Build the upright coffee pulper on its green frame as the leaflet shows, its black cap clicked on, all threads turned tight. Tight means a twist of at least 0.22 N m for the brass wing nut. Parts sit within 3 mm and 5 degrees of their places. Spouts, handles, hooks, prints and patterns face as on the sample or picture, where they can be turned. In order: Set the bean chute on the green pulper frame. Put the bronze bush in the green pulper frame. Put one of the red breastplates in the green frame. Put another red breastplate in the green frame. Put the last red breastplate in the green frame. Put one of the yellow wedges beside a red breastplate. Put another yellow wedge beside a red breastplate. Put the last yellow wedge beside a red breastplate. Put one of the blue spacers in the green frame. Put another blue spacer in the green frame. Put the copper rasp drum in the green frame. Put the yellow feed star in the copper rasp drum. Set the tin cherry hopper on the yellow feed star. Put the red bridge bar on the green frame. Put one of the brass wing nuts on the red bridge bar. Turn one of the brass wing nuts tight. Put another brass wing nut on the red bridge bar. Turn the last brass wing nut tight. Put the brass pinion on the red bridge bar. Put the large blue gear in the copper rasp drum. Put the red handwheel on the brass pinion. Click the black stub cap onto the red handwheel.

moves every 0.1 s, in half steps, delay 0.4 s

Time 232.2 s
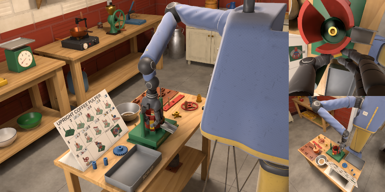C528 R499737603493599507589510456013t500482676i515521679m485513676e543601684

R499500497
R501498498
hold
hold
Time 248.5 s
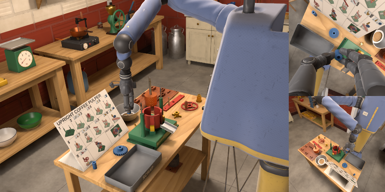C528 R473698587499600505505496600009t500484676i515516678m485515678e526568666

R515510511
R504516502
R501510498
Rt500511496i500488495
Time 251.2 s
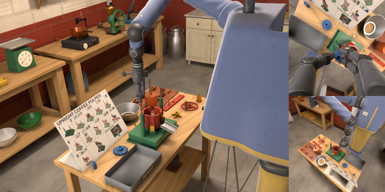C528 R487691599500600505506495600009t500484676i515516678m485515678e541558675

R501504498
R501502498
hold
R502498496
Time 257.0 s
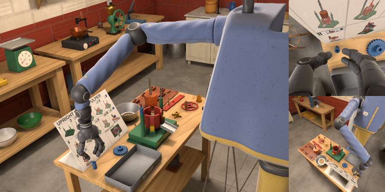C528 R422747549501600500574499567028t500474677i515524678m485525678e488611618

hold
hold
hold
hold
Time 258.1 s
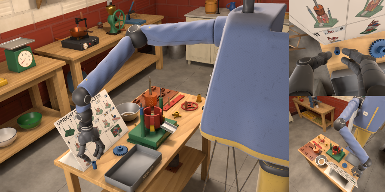C528 R422750550501600499575500567028t500474677i515524678m485525678e489613619

R504524495
R504532495502500501500
R501532498t500504500i500496500m500497500
R501528498t500505500i500495500m500496500
R501522498t500505500i500495500m500496500
R501512498t500505500i500495500m500496500
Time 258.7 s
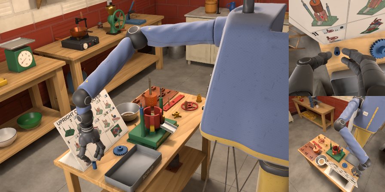C528 R422753549501600499575500567028t500474677i515524678m485525678e489615618

R501506498t500505500i500495500m500496500
Rt500505500i500495500m500496500
Rt500500499i500498500m500496500
Rt500499500i500500499m500496501
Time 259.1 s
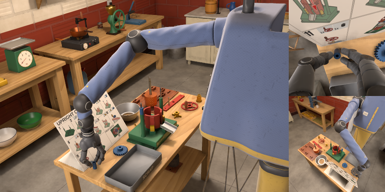C528 R422759549501600500575500567020t500478677i515520678m485521678e488619616

Ri500500499m500496500
Rm500495500
Rt500505498i500496499m500498498
Rt500509497i500493498m500496498
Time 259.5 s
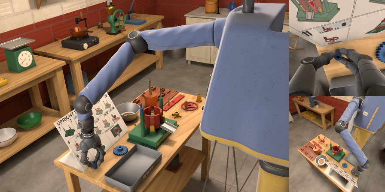C528 R422760549500600500575500567013t500482677i515517679m485517678e488620616

R501494498t500507498i500495499m500498499
R501490498t500506498i500494499m500497499
R501482498t500507497i500493497m500496498
R501480498i500492497m500495498
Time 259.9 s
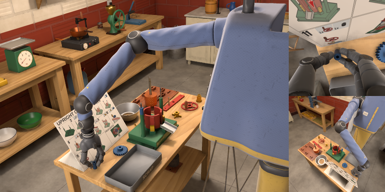C528 R422760549500600500575500567013t500480677i515517678m485514678e488620616

R501484498t500508497i500491497m500495498
Rt500509497i500491497
Rt500510496i500490496m500494498
Rt500511496i500489496m500493498
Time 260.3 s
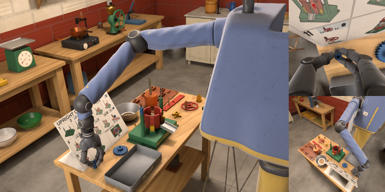C528 R422759549500600500575500567010t500482676i515517678m485514678e488619616

R503496499i500488496
R503484499500502500500
R503466499500508500500
R504442502500516500500e502466514
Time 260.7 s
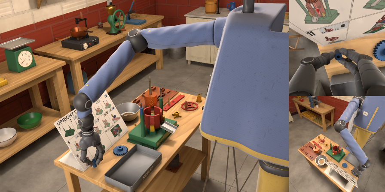C528 R422757549500600500575500567009t500483676i515516678m485513677e488618617

R508420508500524500500
R517402516498532499500
R530398526499538497500
R539400541499542497500
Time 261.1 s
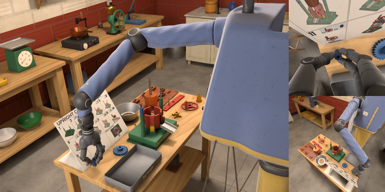C528 R422754549500600500576500565009t500483676i515516678m485512677e489616618

R544406548499544497500e531440568
R554416557499546497500e539426570
R560424562499548497500e547440576
R567434567500548496500e552446575
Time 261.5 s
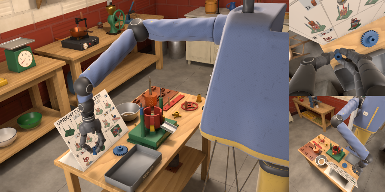C528 R425738552500600499587500550009t500483676i515516678m485512677e492606627

R569440572500550496500e558438576
R571448573500552496500e563452576
R574456574500554496500e572476584
R575460577500554496500e573466576
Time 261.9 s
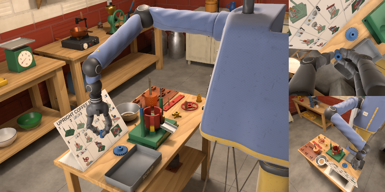C528 R437718564500600498599500515009t500483676i515516678m485512677e501592643

R576460580500554496500e577450569
R575462577500554496500e581462569
R575462577500554496500e590480575
R577462578500552496500e595488572
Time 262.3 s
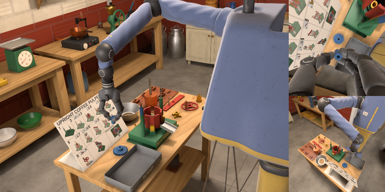C528 R451707580501600498598499478009t500483676i515516678m485512677e515583660

R576462580500552496500e597490567
R575462577500552496500e598470556
R573462576500550496500e601454549
R573462576500548496500i500488495m500495498e604464546
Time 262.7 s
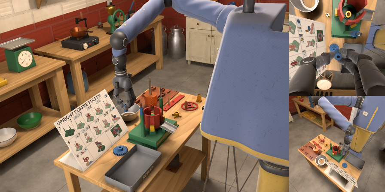C528 R467699596501600497582497442009t500483676i515516678m485512677e533574675

R575462577500548496500e613486550
R577466578500546496500e615498546
R578470580501546494500e615502542
R576476580501542494500e613506537
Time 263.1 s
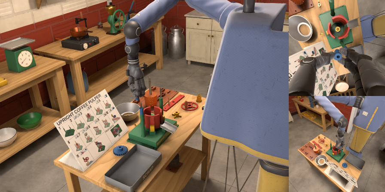C528 R483692613502600496555496416009t500483676i515516678m485512677e555568687

R572484574502538496500e609512531
R563500565502532496500
R552516551502526496500
R531528529502516496500
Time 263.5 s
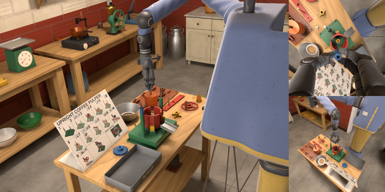C528 R500685630502600494523494403009t500483676i515516678m485512677e579566696

R513530510503510499500
R503520499
R500510496
hold
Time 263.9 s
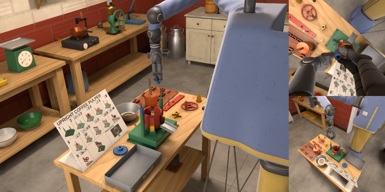C528 R513685644503600494499494400009t500483676i515516678m485512677e599569702

hold
hold
R501496498
hold
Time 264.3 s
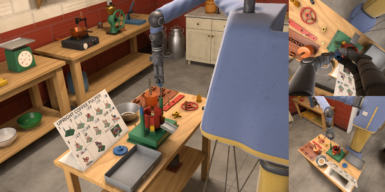C528 R515690646503600494494495400009t500483676i515516678m485512677e601572702

R499496497
hold
R500496496
hold
Ri500487495m500496499
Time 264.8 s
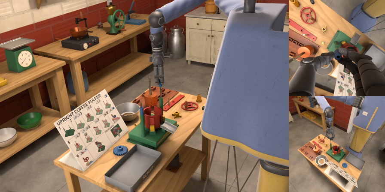C528 R515690646503600495494495400009t500483676i515516678m485512677e601572702

hold
R502498496
hold
R501498498
hold
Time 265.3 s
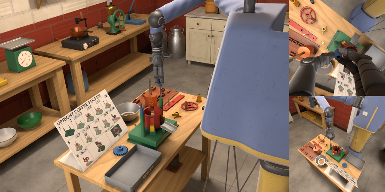C528 R515690646503600495494495400009t500483676i515516678m485512677e600572702

hold
hold
R502500496499500502500
R503502497498500504500
R503504497498500504500
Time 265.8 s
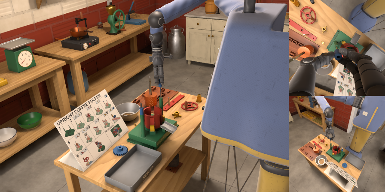C528 R515691646503600494494495400009t500483676i515516678m485513678e600573702

R502506496
R499508497
R499508497
R502504496e505504502
R503502497e504498500
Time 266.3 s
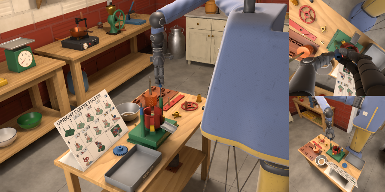C528 R515691646502600494494494400009t500483676i515516678m485513678e602574703

Re504498500
hold
hold
hold
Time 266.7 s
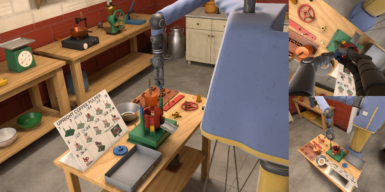C528 R515694646501600493494494400009t500483676i515516678m485513678e602575703

R499504497
R501514498
R501526498
R501534498
R501540498
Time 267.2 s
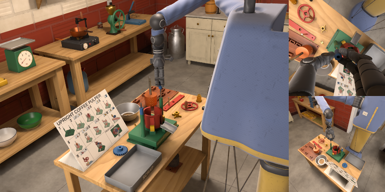C528 R515694646501600493494494400009t500483676i515516678m485513678e602574703

R501540498
R501538498i500486494
R501530498
R501522498
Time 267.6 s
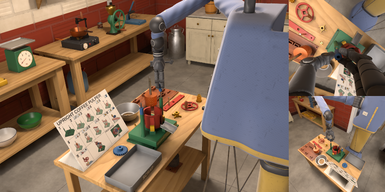C528 R515699646502600493495493400009t500483676i515516678m485513678e601577703

R501514498e503506503
R501506498
R501502498
hold
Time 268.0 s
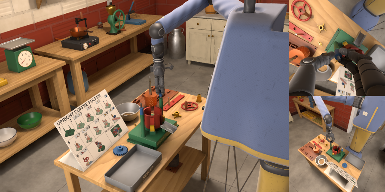C528 R515708646502600493494493400009t500483676i515516678m485513678e599582704

hold
hold
Rt500508497i500489496m500496499
Rt500503499i500496499m500499500
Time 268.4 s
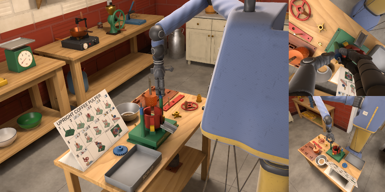C528 R515710646501600493494493400009t500483676i515516678m485513678e598582704

R501496498t500499500i500501500m500501500
Rt500498500i500502500m500502500
Rt500497500i500503500m500503500
Rt500496500i500503500m500504500
Rt500494500i500506499m500510500
Rm500511499
Ri500503500m500507500
Rt500498500i500501500m500502500
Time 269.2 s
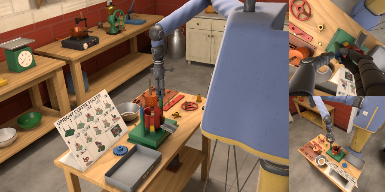C528 R515710646501600493494493400013t500481676i515519679m485515678e598582704

hold
hold
hold
hold
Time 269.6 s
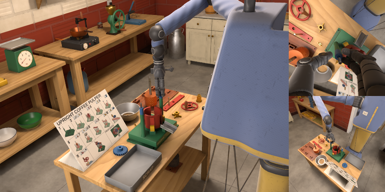C528 R515710646501600493494494400026t500476676i515524678m485525678e598582704

R502466496
R501432498t500498500i500502500m500502500
R497406512e533460499
R496404529499504502500t500498500i500502500e545460498
R493426556490518502500e566484503
R490454577481534503500e580512507
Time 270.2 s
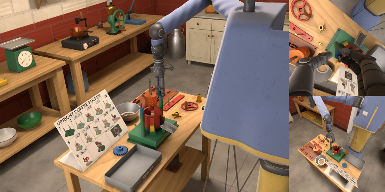C528 R515706646501600493494493400027t500474676i515524678m485524678e599582704

R490474583473548501500e584530509
R491486575470556500500e580534507
R492492567469558497500
R494494563467558496500
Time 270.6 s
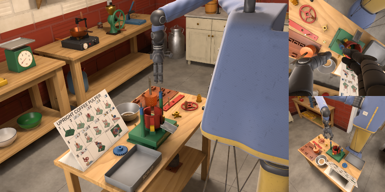C528 R514689654499599489486489402031t500472676i515526678m485526678e609574704

R493496560464556493500
R496498559463554490500
R492500558463552486500e516522503
R494502558462550483500
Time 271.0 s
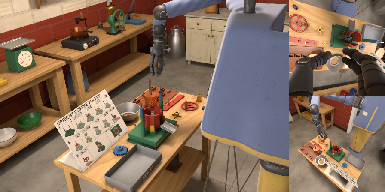C528 R512687668493596472454471416031t500472676i515526678m485526678e624580705

R490504557461548480500
R492510558460548478500
R490512557458544477500
R488516556457542474500
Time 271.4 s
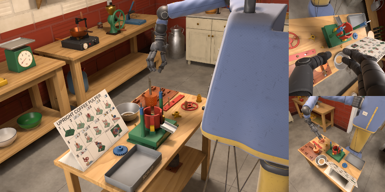C528 R510687682483584449421457456032t500472676i515526678m485526678e632587705

R486526553456540472500
R483536549455538469500
R479552539455534467500
R477564527459530469500
